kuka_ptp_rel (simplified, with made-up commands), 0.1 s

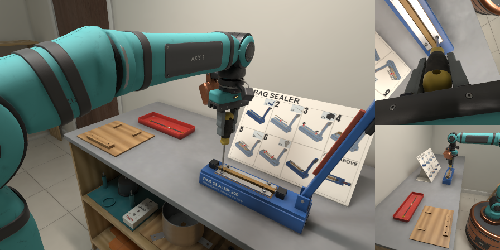R joints 19 -6 97 0 89 -72, 570 -174 221, -1 0 -100, -80 59 0, 33. Base. Camera -42 -281 518, 85 32 -42, 36 -93 2

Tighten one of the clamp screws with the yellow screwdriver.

PTP_REL {A1 -0.03, A2 -0.02, A3 0.12, A4 -0.02, A5 -0.19, A6 -9.05}
GRIP(23.0)
